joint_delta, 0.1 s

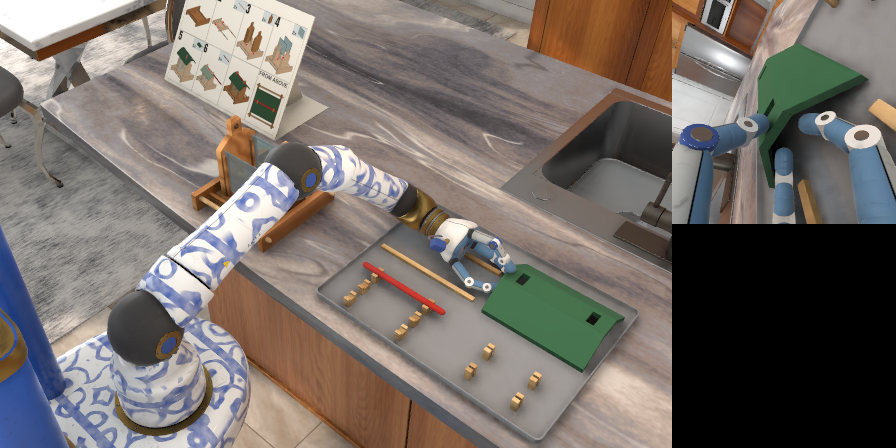R joints -1 65 -9 69 -78 75 -48, 638 -286 955, 0 -98 -19, 0 19 -98, 32, tips 0 -24 146, 21 12 147, -21 12 147. Torso joints 530. Base. Camera -276 -690 1941, 55 50 -67, 67 -74 0

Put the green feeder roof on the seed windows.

R506501496501496490502501t500500500i501500500m500500500 B500500500
